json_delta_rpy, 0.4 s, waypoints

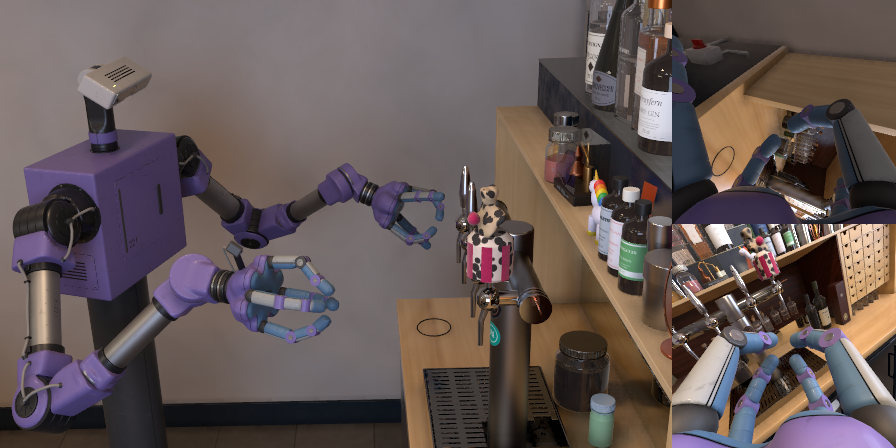R 716 -393 335, 100 -9 -1, -4 -36 -93, 32, tips 0 -26 178, 25 0 179, 0 25 179, -26 0 178. L 710 398 187, 93 3 -35, 20 77 60, 21, tips 0 20 163, 146 0 157, 0 -20 163, -146 0 157. Camera 1259 -1670 1012, -35 87 -36, 93 36 -4

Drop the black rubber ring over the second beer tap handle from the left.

{"right": {"position": {"x": 16.2, "y": 110.2, "z": -0.7}, "rotation": {"roll": 7.4, "pitch": 18.6, "yaw": 12.5}, "index": {"index_x": 0.3, "index_y": 0.0, "index_z": 0.2}, "middle": {"middle_x": 0.0, "middle_y": 0.3, "middle_z": 0.1}, "ring": {"ring_x": -0.4, "ring_y": 0.0, "ring_z": 0.2}}, "left": {"position": {"x": 12.2, "y": -41.0, "z": -41.8}, "rotation": {"roll": -7.6, "pitch": 21.6, "yaw": 9.9}, "grip": 0.10, "thumb": {"thumb_x": 0.0, "thumb_y": -0.1, "thumb_z": 0.1}, "index": {"index_x": -0.3, "index_y": 0.0, "index_z": -0.6}, "middle": {"middle_x": 0.0, "middle_y": -0.1, "middle_z": 0.0}, "ring": {"ring_x": 0.2, "ring_y": 0.0, "ring_z": -0.6}}}
